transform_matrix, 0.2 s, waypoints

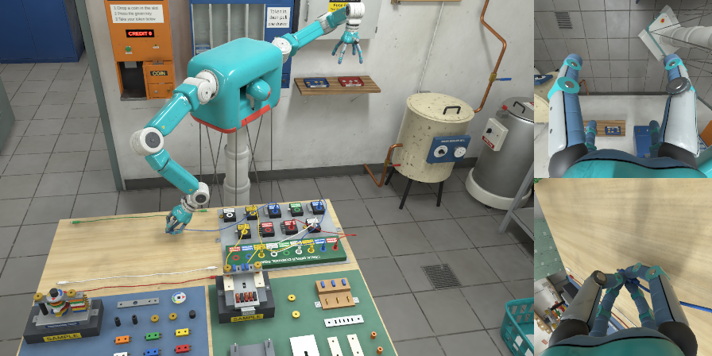R 124 -588 49, -40 -49 -77, 90 -5 -44, 1, tips 0 -2 120, 13 0 121, 0 13 121, -6 0 122. L 327 425 533, 0 0 -100, 0 -100 0, 126, tips 0 73 123, 73 0 123, 0 -73 123, -73 0 123. Base. Camera 1132 -1393 1267, -45 66 -60, 81 59 4
right matrix: -0.179 0.899 -0.400 0.124 0.868 -0.046 -0.494 -0.588 -0.462 -0.436 -0.772 0.049; gripper: 0.001; thumb: 0.000 -0.002 0.120; index: 0.013 0.000 0.121; middle: 0.000 0.013 0.121; ring: -0.006 0.000 0.122
left matrix: 1.000 0.000 -0.001 0.327 0.000 -1.000 0.001 0.425 -0.001 -0.001 -1.000 0.533; gripper: 0.126; thumb: 0.000 0.073 0.123; index: 0.073 0.000 0.123; middle: 0.000 -0.073 0.123; ring: -0.073 0.000 0.123
base: 0.000 0.000 0.000

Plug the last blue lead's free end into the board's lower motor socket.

right matrix: -0.048 0.942 -0.331 0.144 0.898 -0.104 -0.428 -0.582 -0.437 -0.318 -0.841 0.101; gripper: 0.000; thumb: 0.000 0.018 0.103; index: -0.018 0.000 0.096; middle: 0.000 -0.018 0.095; ring: 0.028 0.000 0.089
left matrix: 1.000 0.000 0.000 0.327 0.000 -1.000 0.001 0.425 0.000 -0.001 -1.000 0.533
